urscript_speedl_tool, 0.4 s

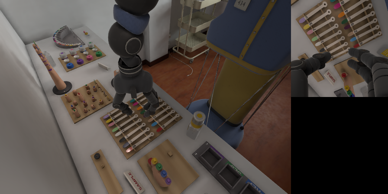R -47 423 312, 1 100 1, 100 -1 8, 39, tips 0 -31 176, 15 30 178, -15 30 178. Base. Camera 1365, -4 75 66, 100 5 0

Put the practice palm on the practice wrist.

speedl(in_tool([-0.229, 0.064, 0.014, 0.02, 0.00, -0.70]), a=5)
rq_move(189)
set_thumb([0.000, 0.000, 0.000])
set_index([0.000, 0.000, 0.000])
set_middle([0.000, 0.000, 0.000])
set_base([0.000, 0.000, 0.000])
